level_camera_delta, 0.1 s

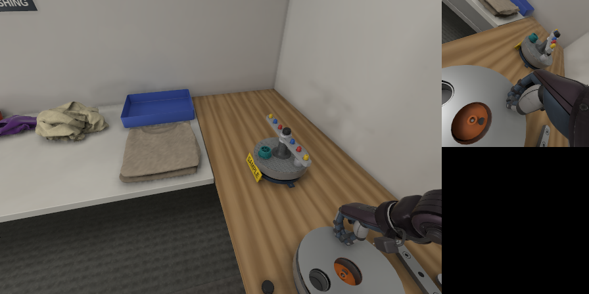R 282 445 223, -2 99 -13, -27 12 96, 5, tips 13 29 105, 20 47 105, 6 46 105, -9 36 47, -18 35 43. Base. Camera 540, 0 63 78, 100 0 0

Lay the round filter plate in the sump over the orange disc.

R500505499500500500495t500521491i499493498m499491495r500499500l500500500 B500500500
